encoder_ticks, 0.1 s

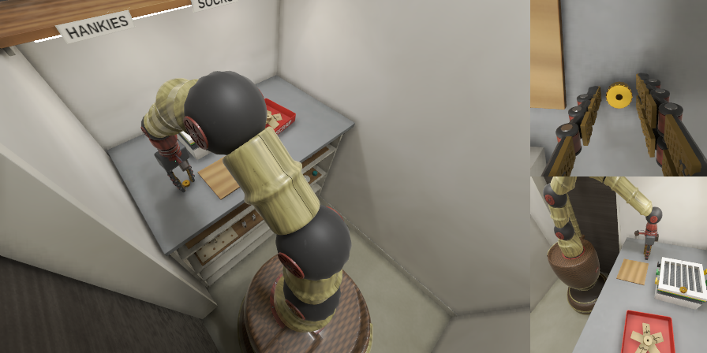R joints -6 11 28 88 0 51 -1, 603 59 823, 1 0 -100, -12 99 0, 40. Torso joints 29. Base. Camera 33 144 1512, 45 -39 -80, -65 -76 0
1981,2177,2370,3054,2047,2632,2040,40,29,0,0,2048

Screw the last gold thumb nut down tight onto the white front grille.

1981,2177,2370,3054,2047,2632,2040,19,29,0,0,2048
